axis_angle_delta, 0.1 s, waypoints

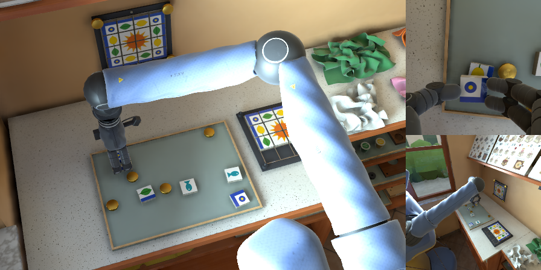R 782 191 44, 1 0 -100, -100 -5 -1, 36, tips 0 -30 158, 15 29 160, -15 29 160. Base. Camera -117 233 1358, 55 -19 -81, -31 -95 1

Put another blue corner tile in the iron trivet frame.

position: -0.7 -2.9 0.4; rotation: 0.16 0.88 0.45 0.2; gripper: 2.1; thumb: 0.0 0.4 -0.1; index: 0.0 -0.3 -0.1; middle: 0.0 -0.2 -0.1
base: 0.0 0.0 0.0
